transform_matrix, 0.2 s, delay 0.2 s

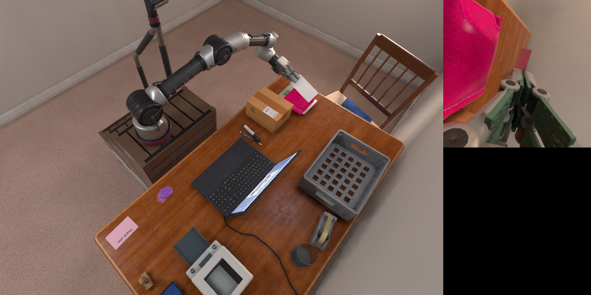R 585 684 150, 94 7 -32, 32 0 95, 0. Camera 998 -352 1118, -36 37 -86, 72 69 0
matrix: -0.066 0.321 0.945 0.585 0.998 -0.001 0.070 0.684 0.023 0.947 -0.320 0.150; gripper: 0.000

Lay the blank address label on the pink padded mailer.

matrix: -0.076 0.190 0.979 0.593 0.997 0.000 0.077 0.689 0.014 0.982 -0.189 0.100
